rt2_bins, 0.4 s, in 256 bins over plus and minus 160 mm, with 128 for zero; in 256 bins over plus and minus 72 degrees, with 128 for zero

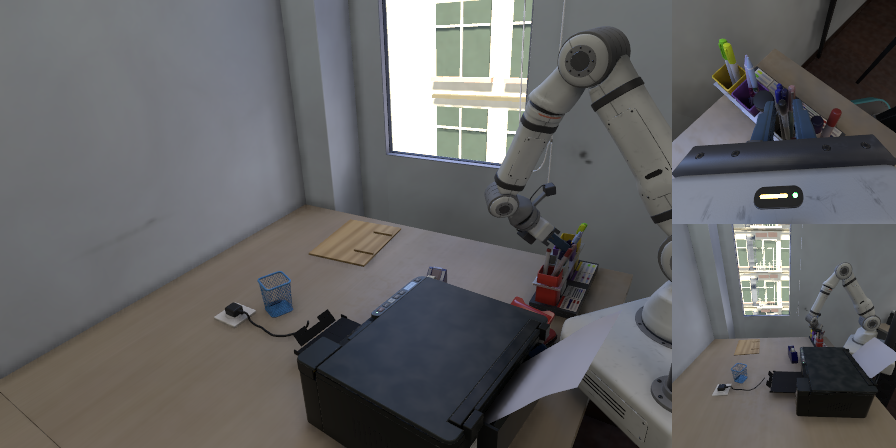R 419 3 153, -7 -74 -67, -100 10 -1, 22. Base. Camera -523 786 785, 88 -19 -43, -26 -96 -9

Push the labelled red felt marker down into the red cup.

0 129 133 134 128 128 128 204 128 128 128
